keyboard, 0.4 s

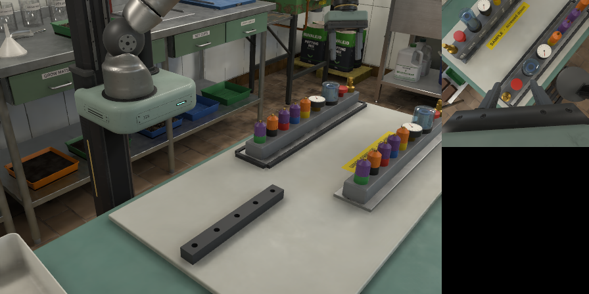R 353 363 1205, 2 91 -42, -100 0 -3, 60. Camera 542, 0 48 88, 100 0 0

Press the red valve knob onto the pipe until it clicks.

> r3
